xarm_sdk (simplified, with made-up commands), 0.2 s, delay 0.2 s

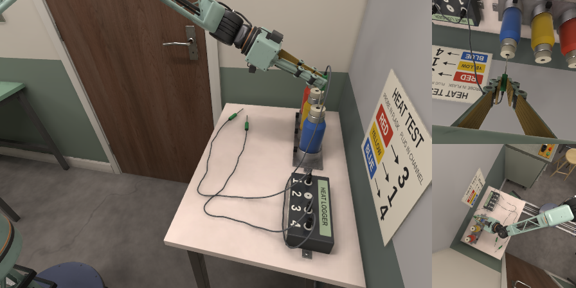R 1041 659 339, 88 -1 -47, 1 100 -1, 16. Camera 945 -158 731, -24 73 -64, 96 26 -7
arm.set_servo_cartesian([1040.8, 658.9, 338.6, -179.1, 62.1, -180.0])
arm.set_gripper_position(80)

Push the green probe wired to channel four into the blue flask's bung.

arm.set_servo_cartesian([1041.5, 659.3, 303.3, -178.5, 62.1, -179.4])
arm.set_gripper_position(0)
